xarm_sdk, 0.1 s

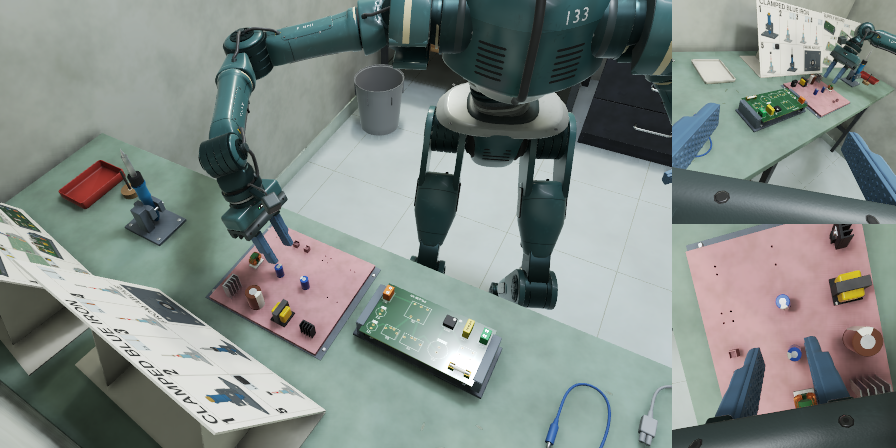R 445 -409 870, 12 32 -94, 94 -35 0, 37. L 424 218 1039, 37 -90 -24, -91 -40 10, 110. Base. Camera 970 -136 1562, -64 -19 -74, -20 98 -8
right.set_servo_cartesian([444.8, -409.1, 870.0, 179.9, -19.8, 69.7])
right.set_gripper_position(285)
left.set_servo_cartesian([423.5, 218.4, 1039.2, 158.0, -75.2, -45.2])
left.set_gripper_position(850)
base.move(0.0, 0.0, 0.0)

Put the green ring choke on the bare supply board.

right.set_servo_cartesian([434.2, -451.1, 865.0, 179.9, -19.9, 69.7])
left.set_servo_cartesian([423.5, 218.3, 1039.2, 158.1, -75.1, -45.3])
base.move(-0.1, 0.0, 0.0)
